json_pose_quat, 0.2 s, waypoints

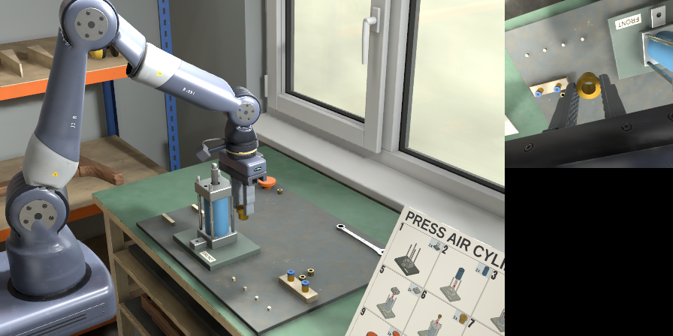R 455 -118 186, 0 0 -100, -1 100 0, 28. Base. Camera -233 -1166 826, 52 76 -40, 82 -57 -2
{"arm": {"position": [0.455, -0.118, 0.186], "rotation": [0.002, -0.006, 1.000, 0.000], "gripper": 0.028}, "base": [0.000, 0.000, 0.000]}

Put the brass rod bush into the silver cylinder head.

{"arm": {"position": [0.462, -0.073, 0.216], "rotation": [0.000, -0.014, 1.000, 0.004], "gripper": 0.000}, "base": [0.000, 0.000, 0.001]}
